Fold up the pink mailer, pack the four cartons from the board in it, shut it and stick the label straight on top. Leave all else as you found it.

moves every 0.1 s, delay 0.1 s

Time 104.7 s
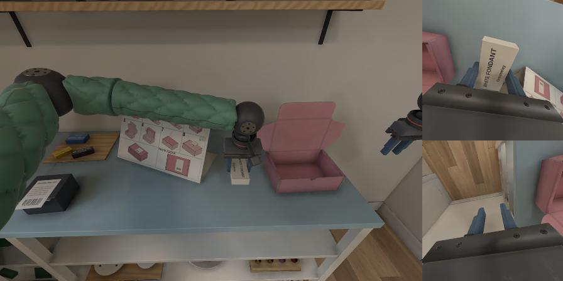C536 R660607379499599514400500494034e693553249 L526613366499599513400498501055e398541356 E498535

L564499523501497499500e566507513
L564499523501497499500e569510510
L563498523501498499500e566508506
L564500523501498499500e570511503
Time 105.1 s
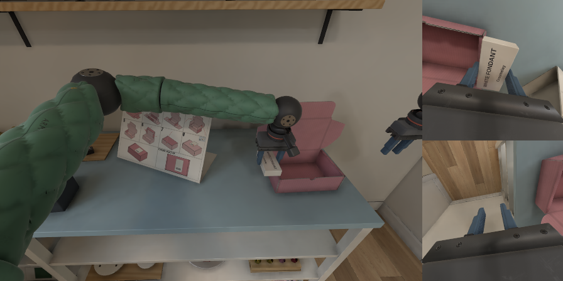C536 R659607379499599514400500494034e693553249 L554614376499599514400499496055e426543362 E498535

L553499519501498499500e559511500
L529498511e536507499
L505498504e510504499
hold
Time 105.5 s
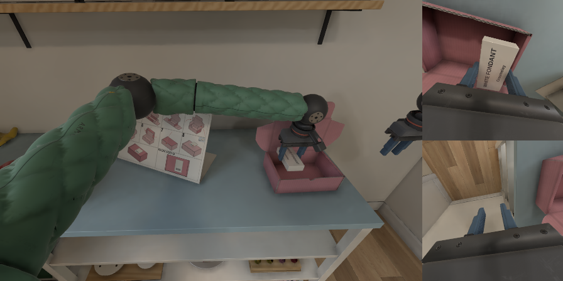C536 R659608379499599514400500494034e692553249 L572615382499599514400499494055e446545362 E498535

hold
hold
hold
L500498499
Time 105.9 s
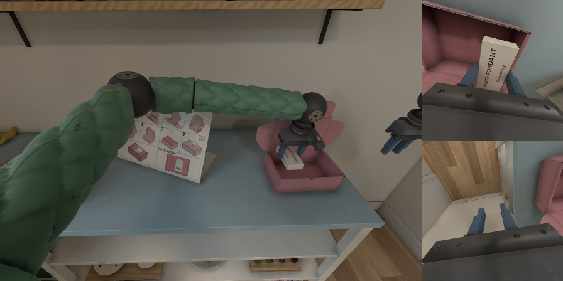C536 R659606379499599514400500494034e693553249 L572614382499599514400500494055e447544362 E498535

hold
hold
hold
hold
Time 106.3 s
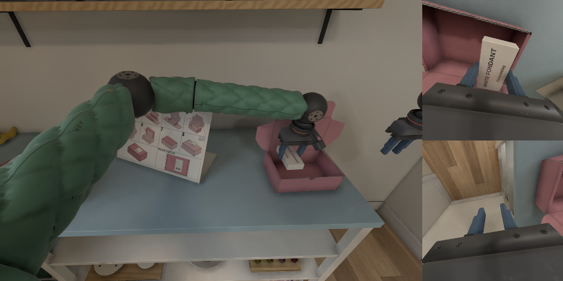C536 R659606379499599514400500494034e693553249 L572614382499599514400500494055e447544362 E498535

L499507502500499500500
L499518506
L499529506
L499534504e508523500
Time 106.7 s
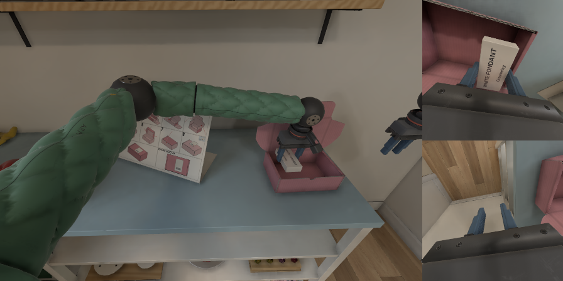C536 R659606379499599514400500494034e693553249 L572619384499599514400500494055e447547362 E498535

Re499496506 L499536501e509524500
L499530500e508521500
L499521499
L498515498
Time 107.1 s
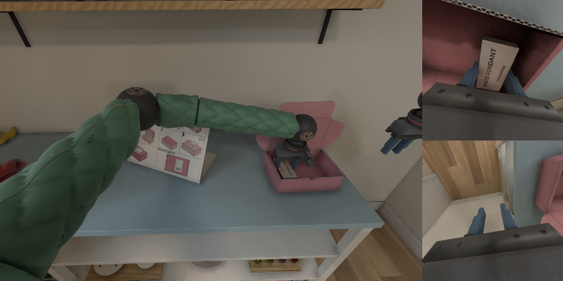C536 R659606379499599514400500493034e693552249 L572634385499599514400500494055e448554362 E498535

L499506499
L499504499500500499510
L499501499500500499507
hold
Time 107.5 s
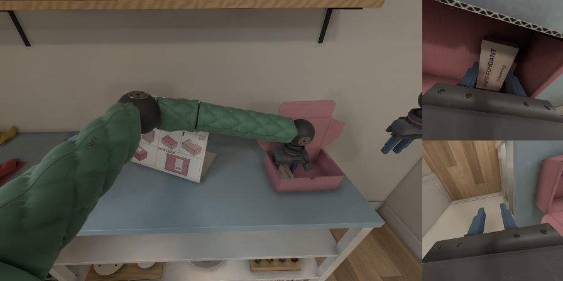C536 R659606379499599514400500494034e693553249 L572637385500599514400501494063e448557363 E498535

hold
L499497499
L499485499
L499469499
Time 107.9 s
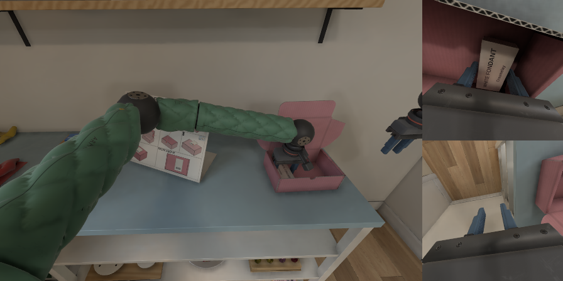C536 R659606379499599514400500494034e693553249 L572637385500599514400501494062e448557362 E498535

L498450494e502476500
Re499494507 L492439488500499500500e496468499
L472450481500497500500e478475500
L450474477499494500500e457490500
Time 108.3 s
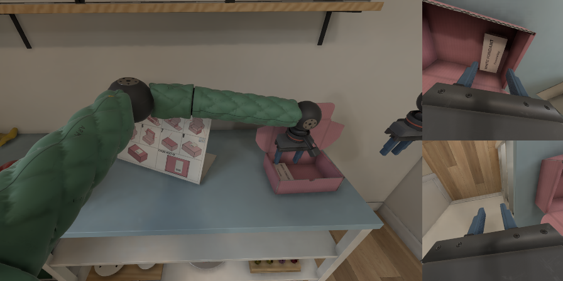C536 R659607379499599514400500493034e693552249 L569617382500599515400501493062e445547363 E498535

L438487478500492499500e444492498
L431496477500491499500e439497495
L433501476499491499500e442504493
L434501476499491499500e441504490
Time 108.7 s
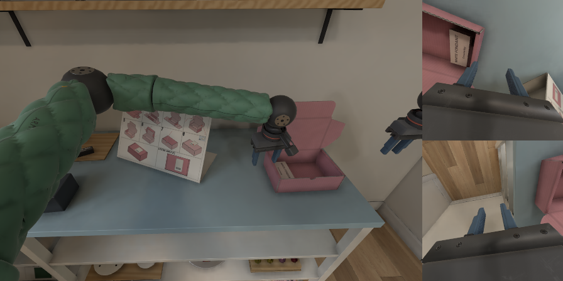C536 R659606379499599514400500494034e693553249 L543612373500599515402503481062e421541361 E498535

L433501476499492499500e440502486
L432502476499492500500e440504483
L430501476500491500500e436503478
L430502478500491499500e437505474
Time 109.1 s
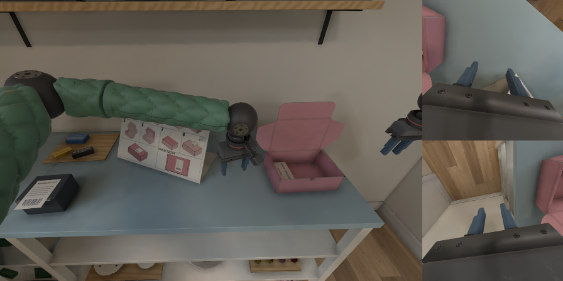C536 R660607379499599514400500494034e693553249 L515613363500599514405504469062e394542355 E498535

L429501488499490499500e435506469
L430500500499488499500e439505466
L431501511499486499500e442507463
L433500520500486498500e447506461
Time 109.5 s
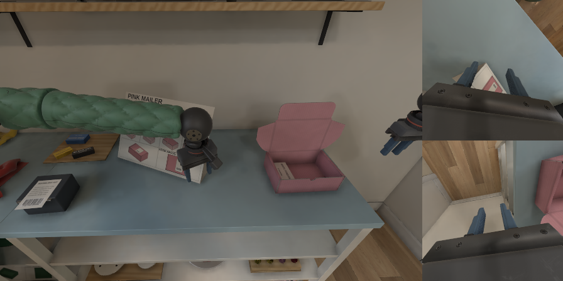C536 R660607379499599514400500494034e694553249 L486614360499599514411506455062e365543341 E498535

L432500524500485498500e450506459
L434499524500486498500e456506460
L432499525500485499500e459507460
L433499524500485499500e465506462
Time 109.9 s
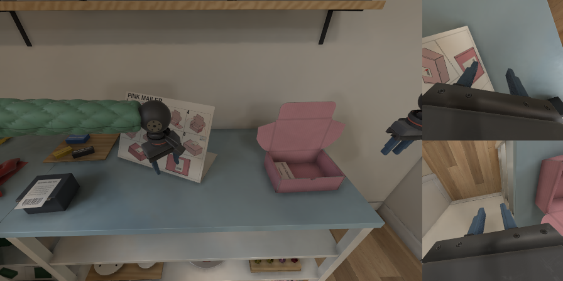C536 R660606379499599514400500494034e694553249 L458614371500599514423509437062e342545323 E498535

L433499524500486498500e470505463
L433499525500486498500e472507464
L432499526501485498500e478506468
L433499525501485499500e481504471
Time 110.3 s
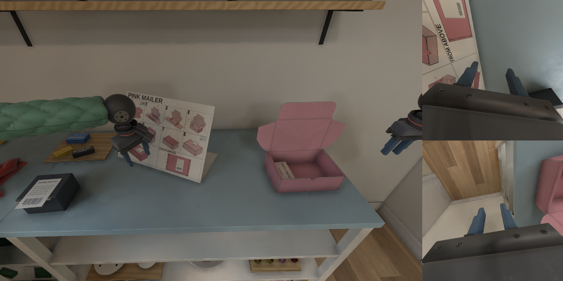C536 R661606379499599514400500494034e694553249 L430614382500599513439510422062e327547305 E498535

L434499524501486499500e484504474
L433499525500486498500
L434499525500485498500
L434500525500485499513e493504487
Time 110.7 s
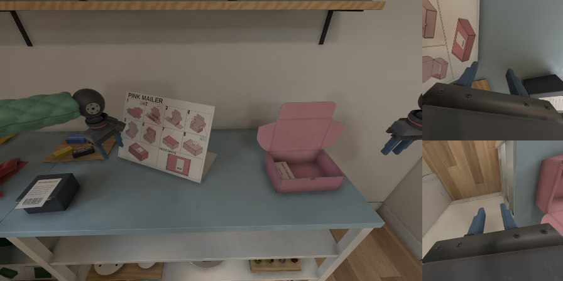C536 R661606380499599514400500494034e694553249 L402614393500599513457512411062e319549292 E498535

L435500529500486500500e498501496
L439501533500488500500e503500506
L443503539499489502500
L445505544497490503500
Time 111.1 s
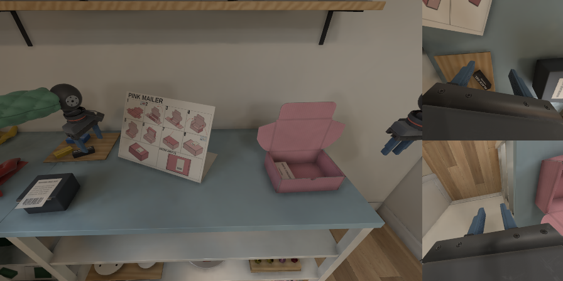C536 R661606380499599514400500494034e695553249 L375615406498599512476511404075e317550287 E498535

L446506547497490504500
L448506546497491504500e523501540
L447506546497491504500e527501544
L449504546497491504500e532502547
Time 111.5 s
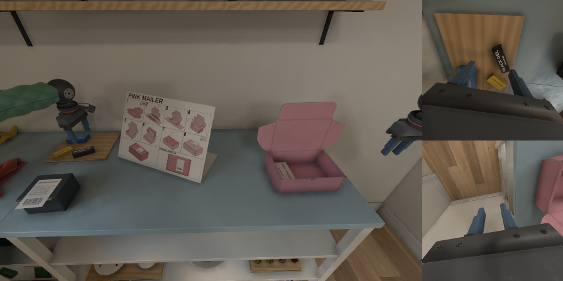C536 R661607379499599514400500494034e695553249 L352618426492600506489505401075e323551298 E498535

L448505547497490505500e539506553
L453505543498491504500e542508553
L471502527499495503500
L491500508
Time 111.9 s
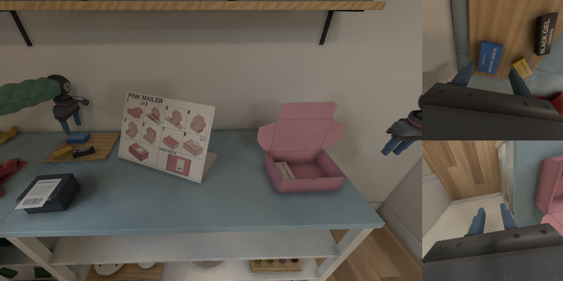C536 R661607379499599514400500494034e695553248 L331621444488599499503500400075e337552316 E498535

hold
hold
hold
hold
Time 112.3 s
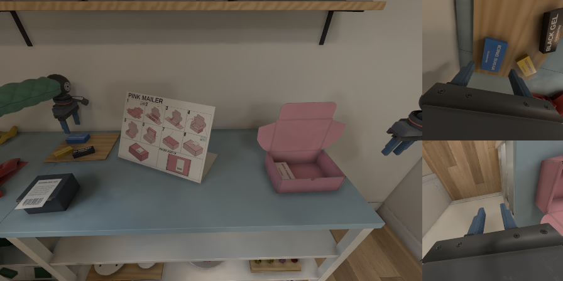C536 R661606379499599514400500494034e695553249 L330620445487599500503500400075e338552318 E498535

L500501501
hold
hold
hold
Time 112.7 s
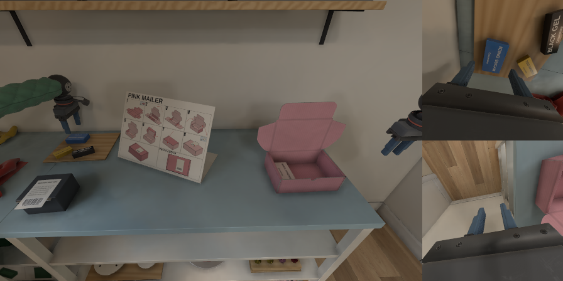C536 R661607379499599514400500494034e695553248 L331621445486599500503500400075e339552319 E498535

L499512498
L498525497
L498531497
L499528499
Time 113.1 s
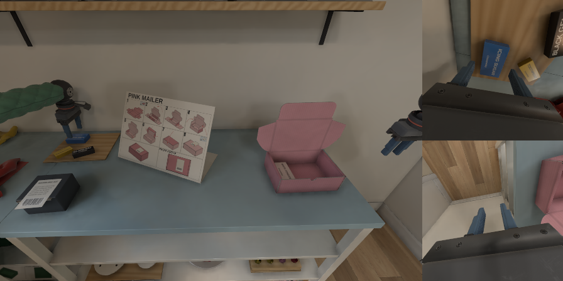C536 R661607379499599514400500494034e694553249 L330628445486599500503500400075e339554319 E498535

L500521499
L500514498500500500460
L499506498500499500460
L499501499500500500460
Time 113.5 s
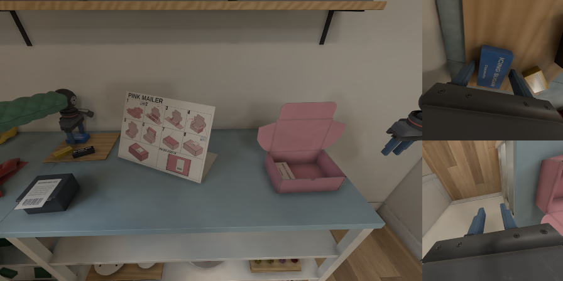C536 R661607379499599514400500494034e695553248 L330637445486599499503500400075e340559319 E498535

L500499499
L500499499500500500460
L500499499501500500490
L500498499501500500490
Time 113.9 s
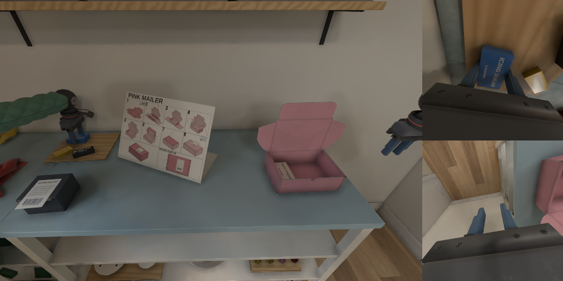C536 R661607379499599514400500494034e695553248 L330637445486599499503500400053e340560320 E498535

L499492498500500500490e507498508
L499481498e506493506
L502458497e503485502
L507442492e498478497
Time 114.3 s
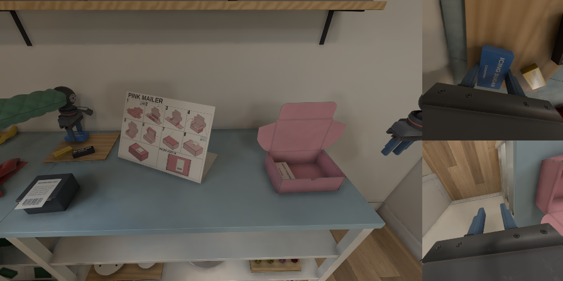C536 R661607379499599514400500494034e695553248 L331632444486599500503500400053e339557319 E498535

L523451477502504498500e485480483
L540472463503508497500
L548488455503509496500
L551494454503510496500
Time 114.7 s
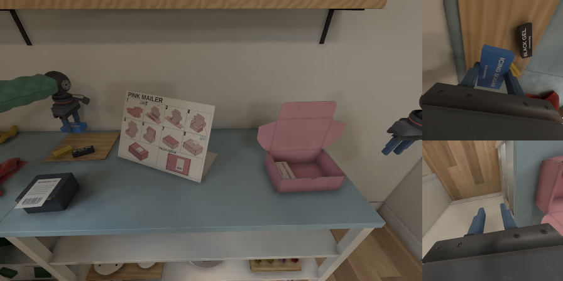C536 R661606379499599514400500494034e694553249 L342614434488599505496504400053e330548308 E498535

L553497452503510496500e481502471
L553498452503510496500e484500473
L553497453503510495500
L554497454502510496500
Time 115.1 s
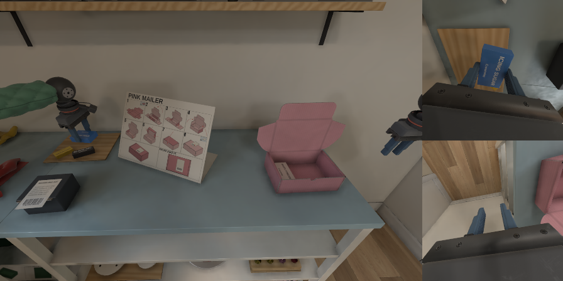C536 R661607379499599514400500493034e695553249 L365613414494599511482510402053e320548293 E498535

L558497457501511497500
L561498462501512498500e501501502
L563500468500513500500e506496512
L566500471500515501500e510496520
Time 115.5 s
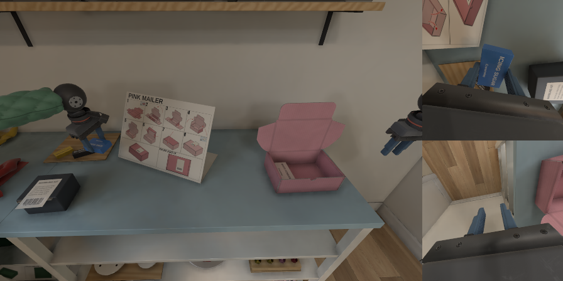C536 R661607380499599514400500494034e695553249 L390612398499599514466513407053e317550286 E498535

L565500473499515502500e514498527
L566499473499515502500e517496531
L566500474500514501500e520497534
L566500474500514501500e523498537
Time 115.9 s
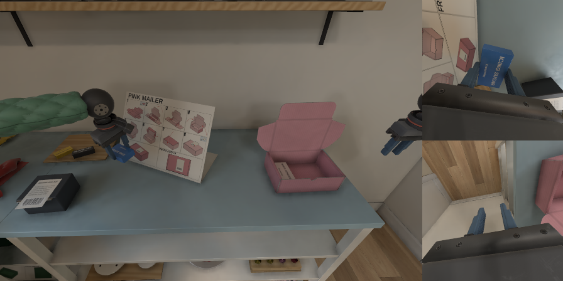C536 R661607380499599514400500494034e694553249 L418612386498599514446511416053e321547295 E498535

L564498474499515501500e526497539
L564499474499515502500e530496542
L564499474500514502500e535497544
L566499473500514502500e539496546
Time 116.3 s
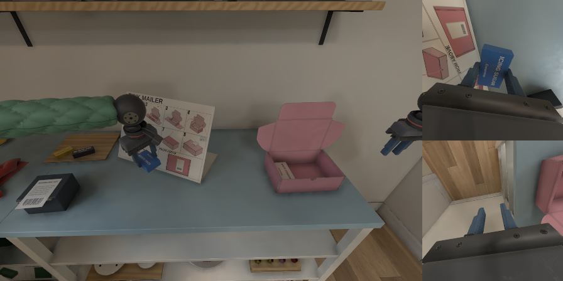C536 R661607379499599514400500494034e694553249 L446612375499599514429509430053e331545310 E498535

L565499473500515501500e543496545
L563498474500514501500e546497544
L565499474500514501500e554499546
L565499477499514502500e557496545
